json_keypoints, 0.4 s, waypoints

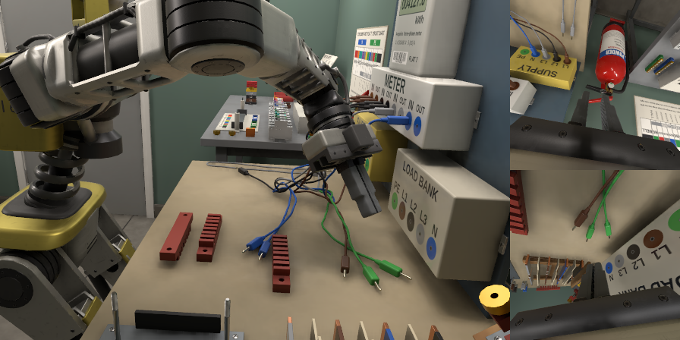R 502 -259 110, 35 -55 -76, 84 55 -1, 2. L 483 326 266, 64 -5 -77, 8 100 0, 21. Base. Camera 306 -764 334, 5 95 -32, 100 -4 4
{"right": {"points": [459.9, -192.9, 201.0, 493.3, -264.5, 110.1, 511.5, -252.5, 110.0]}, "left": {"points": [406.1, 332.0, 358.2, 484.3, 346.4, 266.0, 481.0, 305.8, 265.9]}, "base": [0.0, 0.0, 0.000]}

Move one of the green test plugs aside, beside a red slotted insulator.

{"right": {"points": [475.4, -191.8, 139.6, 498.8, -266.9, 48.1, 521.8, -255.1, 48.0]}, "left": {"points": [406.3, 331.8, 358.3, 484.5, 346.2, 266.1, 481.2, 305.6, 266.0]}, "base": [0.1, 0.0, 0.000]}
